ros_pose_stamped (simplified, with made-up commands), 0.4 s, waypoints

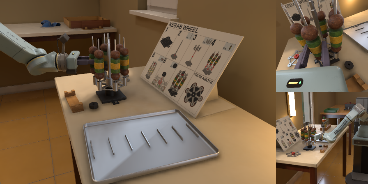R 498 -405 150, -32 -95 0, -95 32 -1, 32. Base. Camera -280 -243 390, 83 -37 -42, -41 -91 1
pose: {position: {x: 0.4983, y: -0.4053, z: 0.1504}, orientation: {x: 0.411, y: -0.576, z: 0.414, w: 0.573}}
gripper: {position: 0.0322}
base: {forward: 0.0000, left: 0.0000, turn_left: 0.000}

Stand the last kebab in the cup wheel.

pose: {position: {x: 0.4983, y: -0.4053, z: 0.1503}, orientation: {x: 0.408, y: -0.577, z: 0.417, w: 0.572}}
gripper: {position: 0.0472}
base: {forward: -0.0001, left: 0.0000, turn_left: 0.000}
